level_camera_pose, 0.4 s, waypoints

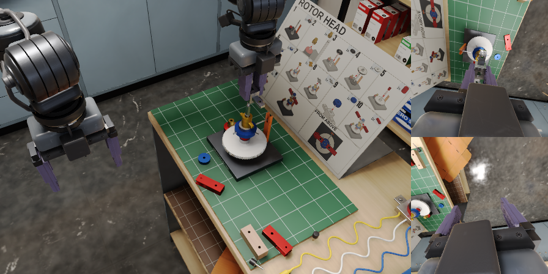R -199 493 365, 0 100 0, -88 0 -48, 94. L 97 543 612, 1 100 0, -88 0 -48, 24. Base. Camera 1619, 0 75 66, 100 0 0
R450623341500600500412500452094 L524636403501600500412500452024 B500500500

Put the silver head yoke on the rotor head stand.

L524637404500600500412500452000
